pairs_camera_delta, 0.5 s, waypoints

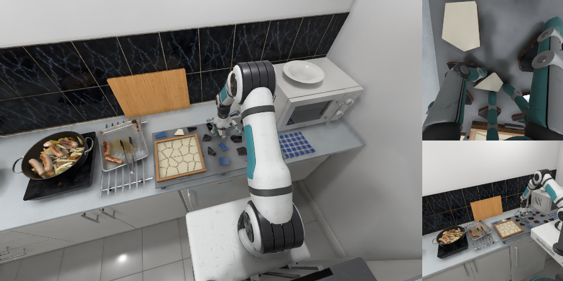R 64 -49 1051, 0 59 81, -46 72 -52, 45, tips 0 -31 147, 111 -36 131, 18 24 147, -18 25 147, -113 -36 129. Base. Camera 898, 0 -59 -81

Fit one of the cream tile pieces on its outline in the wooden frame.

position x=-1 y=-3 z=-5 rotation rx=+0.0 ry=-0.1 rz=-0.2 grip=-25 thumb thumb_x=+0 thumb_y=+13 thumb_z=+0 index index_x=+2 index_y=-1 index_z=-2 middle middle_x=-8 middle_y=-11 middle_z=+0 ring ring_x=+8 ring_y=-11 ring_z=+0 little little_x=+0 little_y=+0 little_z=+0 | base forward=+0 left=+0 turn_left=+0.0
